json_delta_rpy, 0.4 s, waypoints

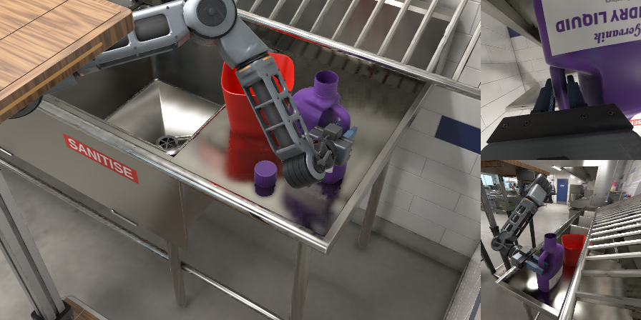R 779 -514 1025, 96 0 -27, 0 100 0, 26. Camera -140 -819 1891, 58 38 -72, 54 -84 -1

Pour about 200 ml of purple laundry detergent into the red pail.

{"arm": {"position": {"x": 3.6, "y": -0.8, "z": 41.9}, "rotation": {"roll": -8.0, "pitch": 1.7, "yaw": 1.8}, "grip": 0.02}}
